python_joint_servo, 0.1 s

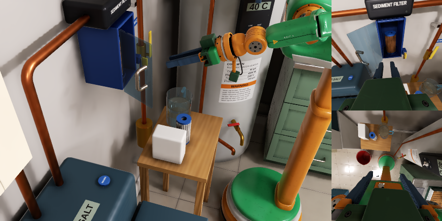R joints 152 3 -95 78 -29 101 -102, 227 20 1212, 0 0 -100, 0 -100 0, 80. L joints 31 127 -48 119 122 -2 -9, 417 389 1132, 90 0 -43, 0 -100 -1, 20. Torso joints 834. Camera 217 1123 1593, 22 -74 -64, -96 -30 1
right.servo_j([2.645, 0.049, -1.660, 1.358, -0.509, 1.758, -1.776])
right.gripper.move(0.080)
left.servo_j([0.534, 2.225, -0.835, 2.083, 2.132, -0.029, -0.149])
left.gripper.move(0.020)
torso.move(0.834)

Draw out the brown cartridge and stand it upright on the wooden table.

right.servo_j([2.643, 0.052, -1.661, 1.359, -0.509, 1.757, -1.777])
left.servo_j([0.105, 2.331, -0.541, 2.027, 2.236, 0.124, -0.038])
